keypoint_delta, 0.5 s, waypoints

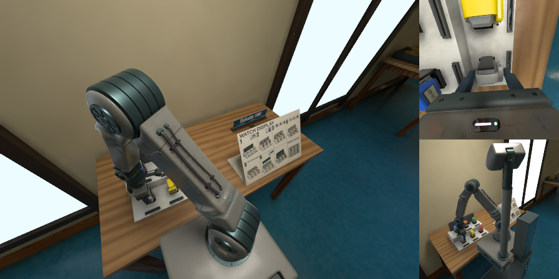R -289 696 290, -1 100 -1, 42 0 -91, 66. Base. Camera 788, 0 74 67, 100 0 0

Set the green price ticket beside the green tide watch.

R500447500 B500500500
